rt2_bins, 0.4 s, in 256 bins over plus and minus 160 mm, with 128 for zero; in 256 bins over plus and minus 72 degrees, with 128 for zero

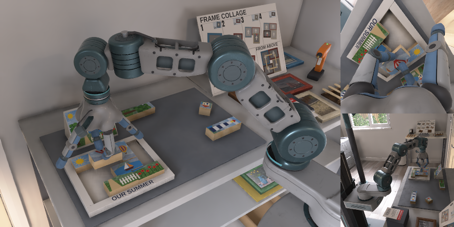R 497 420 86, 0 0 -100, 100 -1 0, 20, tips 0 -19 156, 109 0 151, 0 20 156, -109 0 150. Camera -99 644 655, 66 -48 -58, -56 -83 5

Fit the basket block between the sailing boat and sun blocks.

0 129 128 123 126 127 128 247 128 126 130 128 128 128 128 132 130 128 128 128
